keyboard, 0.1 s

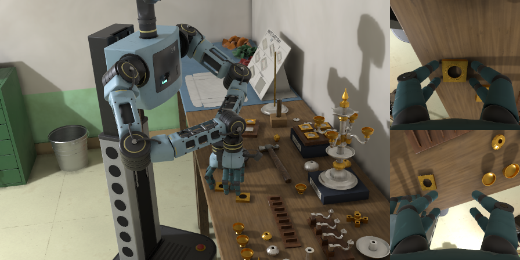R 75 852 1291, 0 100 0, -24 0 -97, 60, tips 19 -38 131, 19 38 131, -19 38 131, -19 -38 131. L 41 948 1447, 0 100 0, 99 0 -15, 57, tips 19 36 131, 19 -36 131, -19 -37 131, -19 36 131. Base. Camera 967, -3 45 89, 100 6 0

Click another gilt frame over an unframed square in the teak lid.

R> x1 L> x10
